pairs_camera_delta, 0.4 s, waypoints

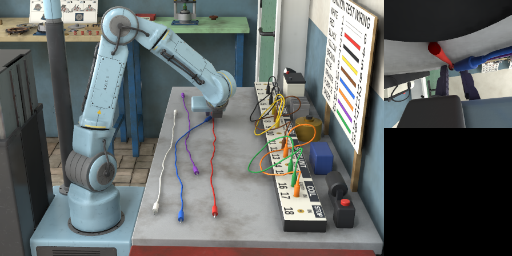R 76 -51 1658, 0 34 94, -100 2 -1, 20. Base. Camera 597, -1 -93 -38

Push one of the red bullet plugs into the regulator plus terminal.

position x=+0 y=+3 z=+1 rotation rx=-0.4 ry=+0.1 rz=-0.2 grip=-20 | base forward=+0 left=+0 turn_left=+0.0
